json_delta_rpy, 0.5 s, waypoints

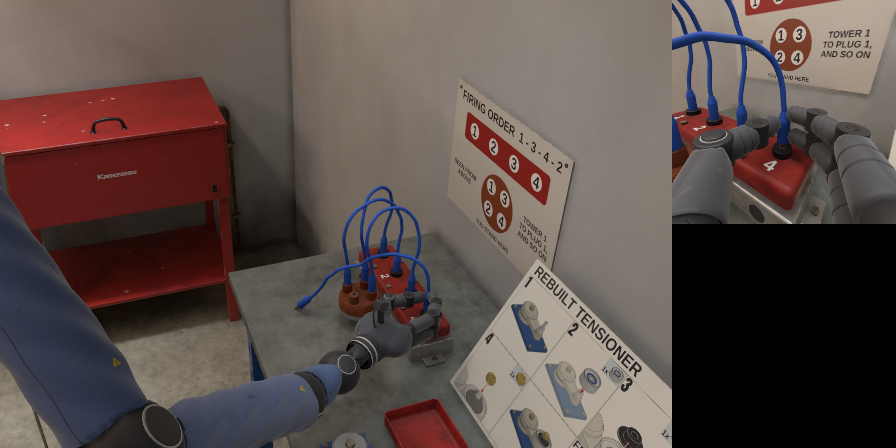R 864 -328 979, 91 41 -2, 41 -91 1, 7, tips 0 -16 176, 15 13 178, -15 15 178. Base. Camera 231 -1244 1865, 36 76 -54, 90 -43 1

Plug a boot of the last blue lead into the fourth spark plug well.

{"arm": {"position": {"x": -0.8, "y": -0.2, "z": -0.8}, "rotation": {"roll": 0.0, "pitch": 0.1, "yaw": 0.0}, "grip": 0.11, "thumb": {"thumb_x": 0.0, "thumb_y": -5.1, "thumb_z": 0.0}, "index": {"index_x": 0.0, "index_y": 7.6, "index_z": 0.8}, "middle": {"middle_x": 0.0, "middle_y": 4.5, "middle_z": 0.1}}, "base": {"forward": 0.1, "left": 0.0, "turn_left": 0.0}}
